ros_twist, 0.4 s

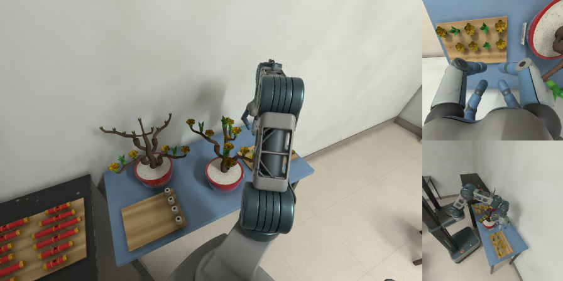R 350 -535 191, 2 -5 -100, 92 39 0, 40, tips 0 -30 158, 29 0 157, 0 29 158, -29 0 158. Base. Head -45 44. Camera -2 105 790, 51 -51 -69, -71 -71 0

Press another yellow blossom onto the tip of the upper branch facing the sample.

twist: {linear: {x: -0.049, y: 0.076, z: -0.207}, angular: {x: -0.03, y: 0.09, z: 0.16}}
gripper: {position: 0.040}
thumb: {thumb_x: 0.000, thumb_y: 0.000, thumb_z: 0.000}
index: {index_x: 0.000, index_y: 0.000, index_z: 0.000}
middle: {middle_x: 0.000, middle_y: 0.000, middle_z: 0.000}
ring: {ring_x: 0.000, ring_y: 0.000, ring_z: 0.000}
cmd_vel: {linear: {x: 0.000, y: 0.000}, angular: {z: 0.000}}
head: {pan: 0.00, tilt: 0.00}
